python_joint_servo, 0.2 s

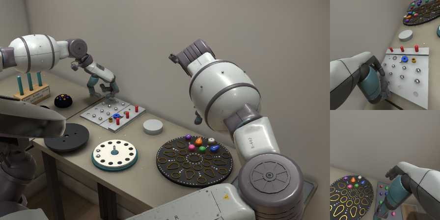R joints 145 28 -88 99 73 -86 72, 791 27 279, 0 0 -100, 100 0 0, 119, tips 21 -14 152, 30 130 154, 6 130 155. L joints -26 100 54 81 115 -55 -36, 728 651 44, -6 2 -100, -88 47 6, 8, tips 24 -37 133, 26 -78 135, 9 -54 93. Torso joints 280. Camera 20 -719 962, 51 67 -54, 80 -60 2
right.servo_j([2.532, 0.481, -1.539, 1.730, 1.276, -1.503, 1.255])
right.gripper.move(0.119)
right.move_thumb(0.021, -0.014, 0.152)
right.move_index(0.030, 0.130, 0.154)
right.move_middle(0.006, 0.130, 0.155)
left.servo_j([-0.446, 1.752, 0.945, 1.411, 2.013, -0.953, -0.623])
left.gripper.move(0.008)
left.move_thumb(0.024, -0.037, 0.133)
left.move_index(0.026, -0.078, 0.135)
left.move_middle(0.009, -0.054, 0.093)
torso.move(0.280)

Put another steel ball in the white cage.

right.servo_j([2.532, 0.481, -1.539, 1.731, 1.277, -1.504, 1.255])
left.servo_j([-0.469, 1.764, 0.936, 1.387, 2.032, -0.926, -0.653])
